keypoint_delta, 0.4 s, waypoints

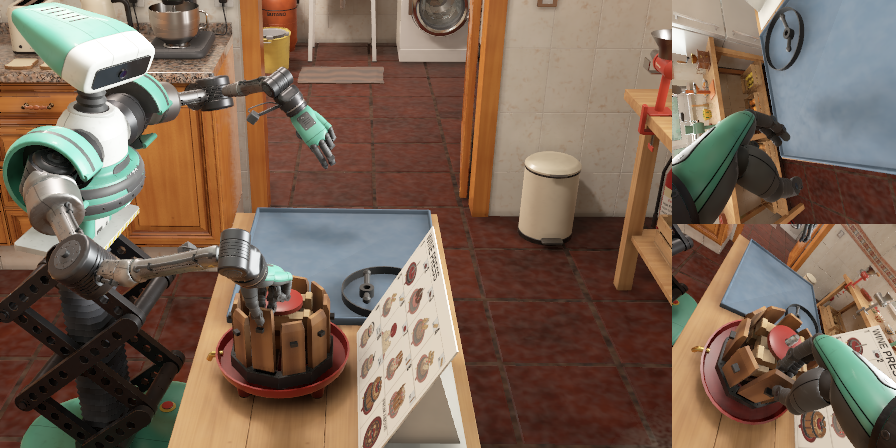R -137 838 1254, 3 100 3, 35 -4 94, 7, tips 15 34 124, 24 56 125, 7 56 126, -10 43 56, -22 42 51. L -43 818 1957, 30 83 47, -54 -25 80, 52, tips 15 -13 125, 24 -80 126, 7 -81 126, -10 -40 66, -22 -39 60. Base. Camera 1030, 0 46 89, 100 0 0

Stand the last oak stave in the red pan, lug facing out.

R499511500503500506498500493t502517494i498492497m499491496r500499500l501499501 L500500500500500500500500500t500500500i500500500m500500500r500500499l500500500 B500500500
